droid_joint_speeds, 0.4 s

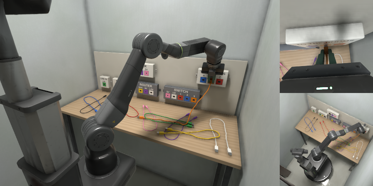R joints 33 43 43 16 71 -36, 650 -390 242, 46 0 -89, 2 -100 0, 13. Torso joints 371. Base. Camera -345 -433 555, 81 43 -39, 46 -89 -2

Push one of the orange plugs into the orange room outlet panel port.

[-0.01, 0.02, -0.05, -0.01, 0.02, 0.02, 1.00, 0.000, 0.000, 0.000, 0.000]
